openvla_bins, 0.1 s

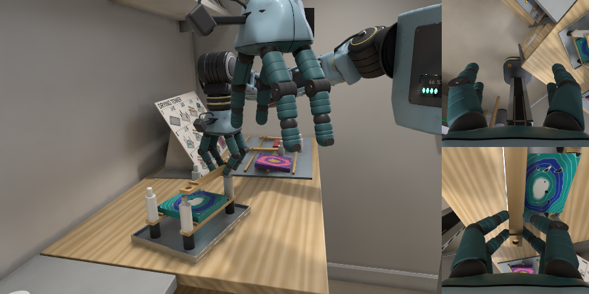R 7 45 696, 6 96 27, -85 -9 52, 18, tips 19 -16 130, 19 18 131, -19 18 131, -19 -17 131. L 60 -25 346, 6 96 26, -34 -22 91, 112, tips 19 66 131, 19 -66 131, -19 -66 131, -19 66 131. Base. Camera 372, -6 -96 -26

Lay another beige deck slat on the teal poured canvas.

126 128 130 127 126 130 8 128 128 128 128 128 128 128 128 128 128 128 128 128 128 128 128 128 128 255 128 128 128 128 128 128 128 128 128 128 128 128 128 128 128
